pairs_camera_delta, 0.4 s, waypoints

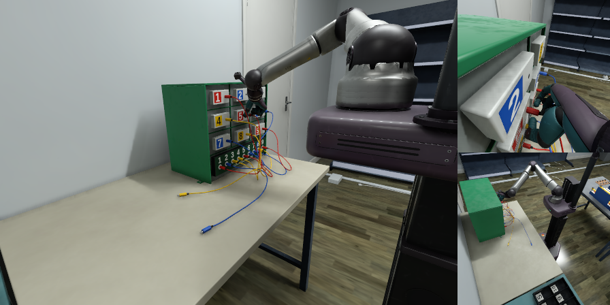R 95 -170 1042, -33 71 62, 67 -28 69, 12, tips 16 28 106, 18 67 108, 6 44 67, -10 43 59, -22 41 53. Base. Camera 418, -3 -95 -31

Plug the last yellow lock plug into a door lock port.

position x=+7 y=-12 z=-10 grip=-1 thumb thumb_x=+1 thumb_y=-1 thumb_z=+1 index index_x=+0 index_y=+0 index_z=-1 middle middle_x=+0 middle_y=-1 middle_z=+6 ring ring_x=+0 ring_y=-2 ring_z=+5 little little_x=+0 little_y=-1 little_z=+4 | base forward=+0 left=+0 turn_left=+0.0
